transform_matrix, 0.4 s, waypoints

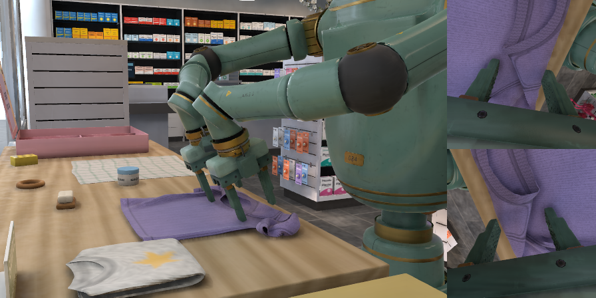R 389 -146 29, -38 1 -93, 93 -1 -38, 61. L 388 3 29, -38 0 -93, -93 -1 38, 58. Base. Camera 781 738 267, -40 -90 -15, -91 40 1
right matrix: 0.014 0.926 -0.377 0.389 1.000 -0.012 0.007 -0.146 0.002 -0.377 -0.926 0.029; gripper: 0.061
left matrix: 0.006 -0.926 -0.378 0.388 -1.000 -0.008 0.002 0.003 -0.005 0.378 -0.926 0.029; gripper: 0.058
base: 0.000 0.000 0.000

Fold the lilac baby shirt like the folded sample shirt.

right matrix: 0.014 0.924 -0.381 0.382 1.000 -0.012 0.007 -0.145 0.002 -0.381 -0.924 0.028
left matrix: 0.009 -0.923 -0.384 0.380 -1.000 -0.011 0.002 0.004 -0.006 0.384 -0.923 0.027
base: 0.000 0.000 -0.001
